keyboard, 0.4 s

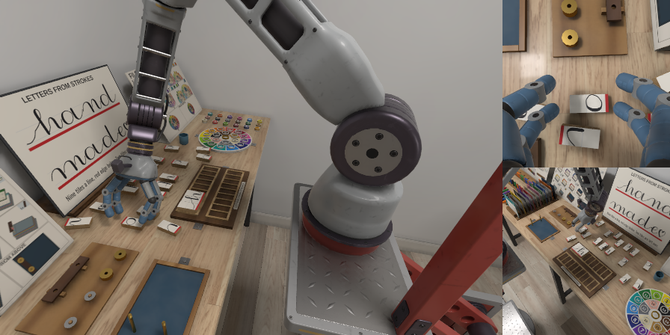R -257 466 476, -9 87 -48, -99 -1 17, 65, tips 18 -41 146, 18 40 147, -18 40 146, -18 -41 146. Base. Camera 521, 5 54 84, 100 -9 0

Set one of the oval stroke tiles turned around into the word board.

> a4 f4 s3
